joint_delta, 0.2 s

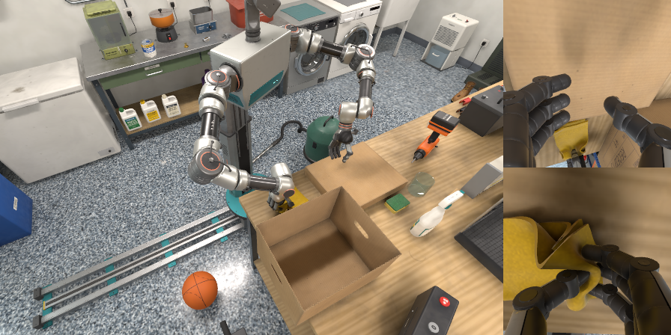R joints 74 57 -108 103 -109 62 -23, 443 -319 935, 2 -2 -100, -26 -97 2, 4, tips 0 -6 141, 23 4 143, 0 16 147, -23 4 143. L joints 79 29 -98 94 -106 54 46, 555 36 1038, 23 -32 -92, 89 -32 33, 36, tips 0 28 144, 23 -26 146, 0 -26 146, -23 -26 147. Torso joints 888. Base. Camera 786 -888 2015, -42 48 -77, 78 63 -3

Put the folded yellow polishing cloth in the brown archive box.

R509511506520499505506496t500523485i500492497m500479492r500492496 L500500500500500500500501t500500500i500500500m500500500r500500500 B500500500
